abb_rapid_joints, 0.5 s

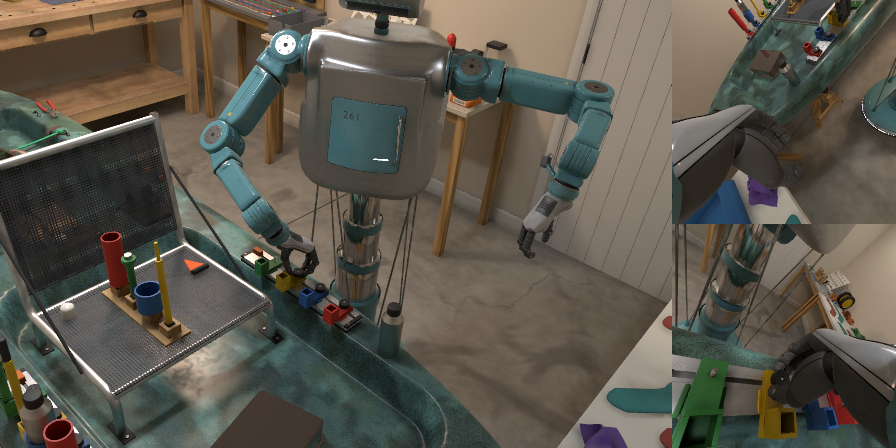R joints 41 29 -64 80 85 -73 -84, 360 -110 31, 1 -1 -100, -50 87 -1, 20, tips 14 29 124, 24 62 125, 7 66 125. L joints 54 88 -58 104 96 -68 -26, 364 459 247, -24 20 -95, -73 61 31, 40, tips 15 -19 124, 24 -74 125, 6 -74 126. Torso joints 468. Base. Camera 1637 217 1066, -82 -15 -55, -22 97 6
T_ROB_R: MoveAbsJ [41.0,29.4,-63.8,80.4,85.2,-73.1,-84.4], vmax, fine, tool0;
T_ROB_R: g_MoveTo 20.3;
T_ROB_R: Set_thumb [14.5,28.7,124.1];
T_ROB_R: Set_index [24.1,62.3,124.7];
T_ROB_R: Set_middle [6.6,65.6,125.2];
T_ROB_L: MoveAbsJ [54.1,88.1,-57.8,103.7,95.8,-67.6,-26.4], vmax, fine, tool0;
T_ROB_L: g_MoveTo 39.8;
T_ROB_L: Set_thumb [15.4,-19.2,124.4];
T_ROB_L: Set_index [23.5,-74.2,125.4];
T_ROB_L: Set_middle [6.0,-73.8,125.6];
Set_torso [467.6];
Set_base [0.0,0.0,0.0];

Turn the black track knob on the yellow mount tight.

T_ROB_R: MoveAbsJ [21.0,38.1,-53.3,104.9,44.6,-49.4,-11.4], vmax, fine, tool0;
T_ROB_R: g_MoveTo 5.4;
T_ROB_R: Set_thumb [16.1,40.3,121.2];
T_ROB_R: Set_index [23.1,56.9,123.8];
T_ROB_R: Set_middle [6.4,59.1,123.1];
T_ROB_L: MoveAbsJ [54.1,88.0,-57.8,103.7,95.7,-67.7,-26.3], vmax, fine, tool0;
T_ROB_L: g_MoveTo 39.7;
T_ROB_L: Set_thumb [15.5,-19.8,124.0];
T_ROB_L: Set_index [23.6,-74.2,125.4];
T_ROB_L: Set_middle [6.0,-73.2,125.1];
Set_base [-0.1,-0.1,0.0];
